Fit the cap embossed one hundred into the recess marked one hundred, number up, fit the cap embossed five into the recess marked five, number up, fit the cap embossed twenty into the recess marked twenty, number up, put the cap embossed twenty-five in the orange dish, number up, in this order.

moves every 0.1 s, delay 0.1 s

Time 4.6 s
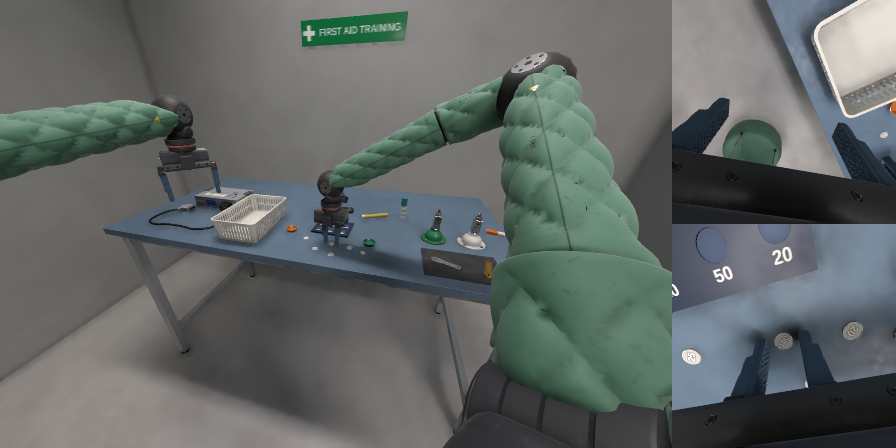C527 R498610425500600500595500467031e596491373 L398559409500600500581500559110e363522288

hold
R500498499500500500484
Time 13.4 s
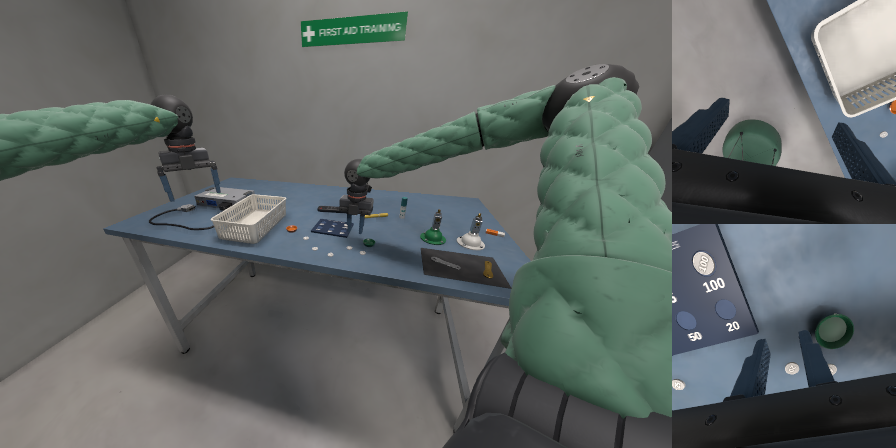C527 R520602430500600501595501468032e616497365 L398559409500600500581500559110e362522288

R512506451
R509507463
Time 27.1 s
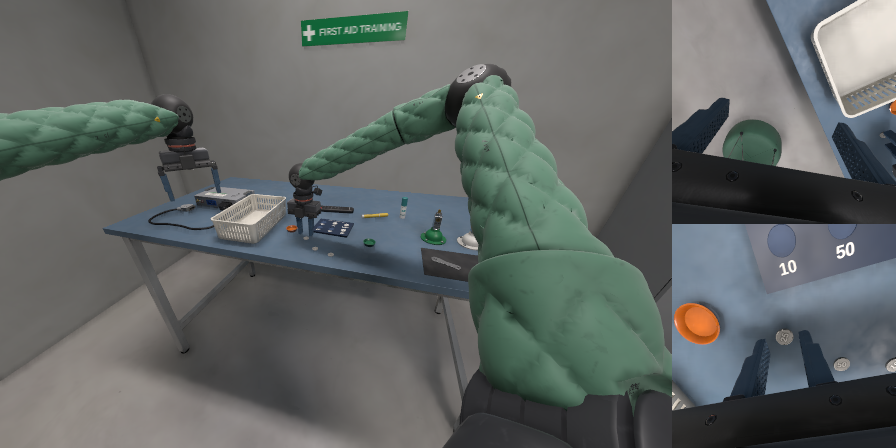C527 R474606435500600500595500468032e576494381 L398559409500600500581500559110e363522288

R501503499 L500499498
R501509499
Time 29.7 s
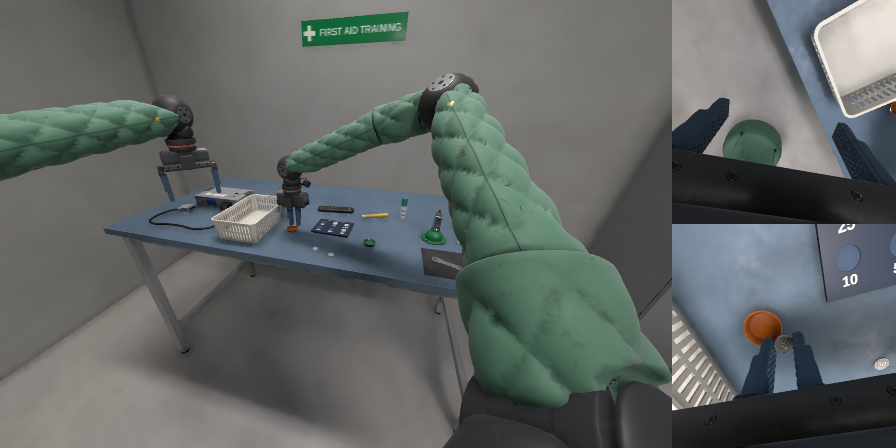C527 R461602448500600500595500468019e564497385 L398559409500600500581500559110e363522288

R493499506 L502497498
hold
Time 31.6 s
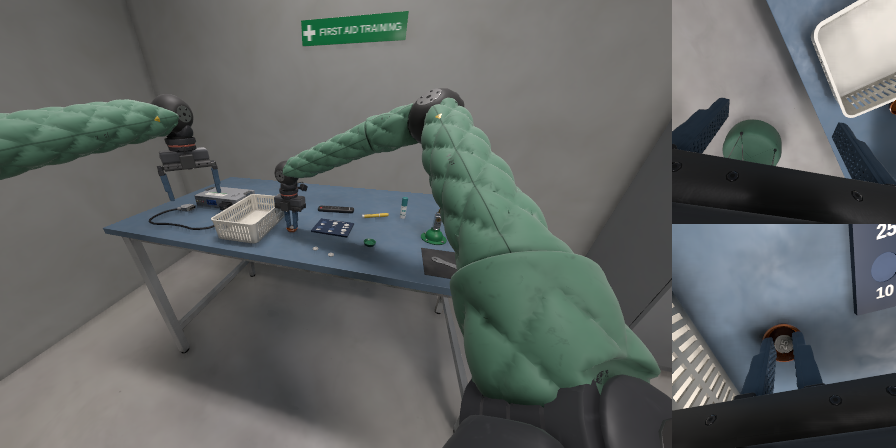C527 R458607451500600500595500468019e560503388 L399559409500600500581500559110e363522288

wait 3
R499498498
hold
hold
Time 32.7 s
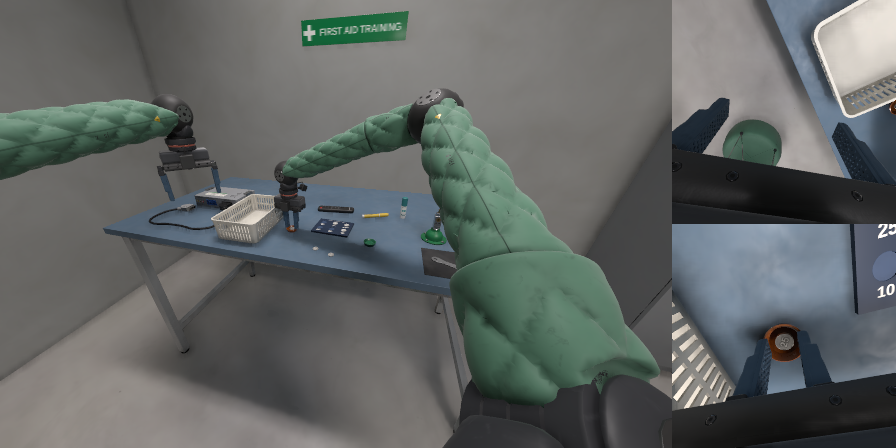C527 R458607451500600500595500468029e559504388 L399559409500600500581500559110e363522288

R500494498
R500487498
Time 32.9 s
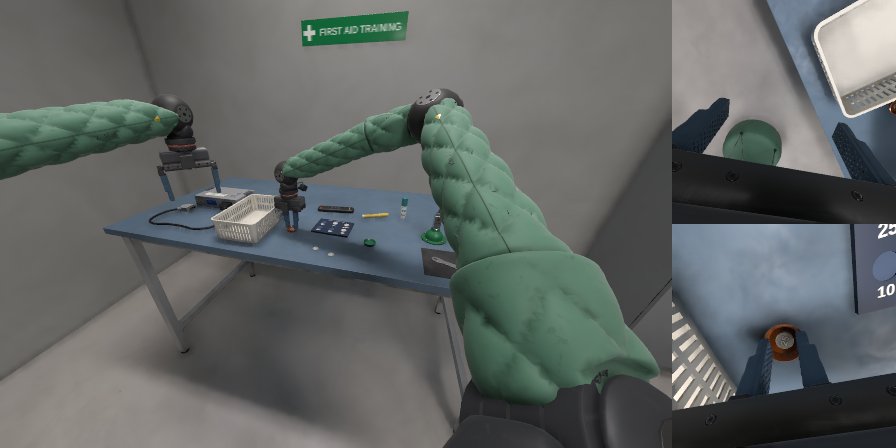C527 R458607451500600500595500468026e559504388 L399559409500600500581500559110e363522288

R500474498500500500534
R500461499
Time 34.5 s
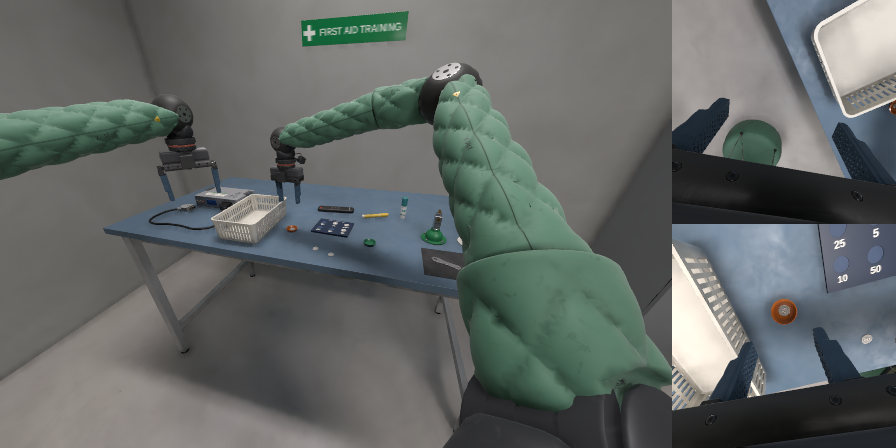C527 R458580451500600500595500468060e563493383 L399559409500600500581500559110e363522288

hold
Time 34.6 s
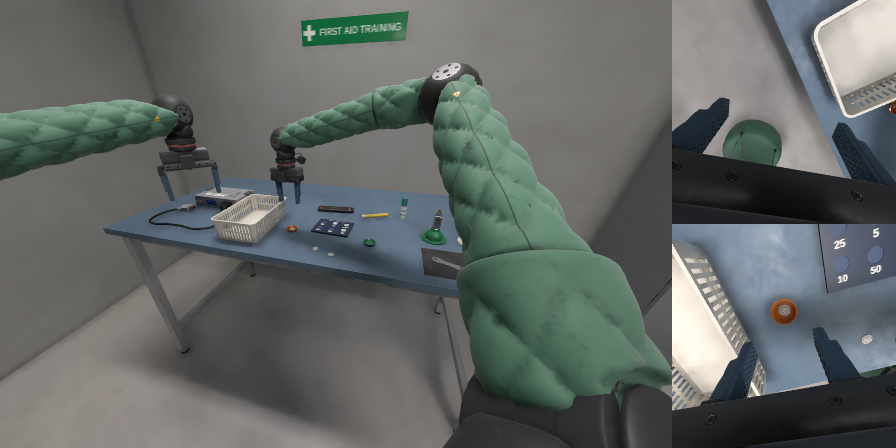C527 R458580451500600500595500468060e563493383 L399559409500600500581500559110e363522288

hold
hold
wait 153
done
